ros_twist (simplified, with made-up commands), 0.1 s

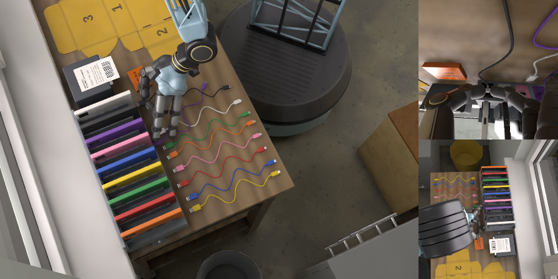R 612 -276 774, 44 -44 -78, 69 73 -2, 8, tips 0 -17 159, 30 121 160, 0 14 161, -30 124 158. Camera 1074 108 2052, -31 -13 -94, -38 92 0

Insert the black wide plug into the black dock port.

twist: {linear: {x: 0.004, y: -0.009, z: 0.001}, angular: {x: 0.00, y: 0.00, z: 0.09}}
gripper: {position: 0.000}
thumb: {thumb_x: 0.000, thumb_y: 0.000, thumb_z: 0.000}
index: {index_x: 0.000, index_y: 0.000, index_z: 0.000}
middle: {middle_x: 0.000, middle_y: 0.000, middle_z: 0.000}
ring: {ring_x: 0.000, ring_y: 0.000, ring_z: 0.000}
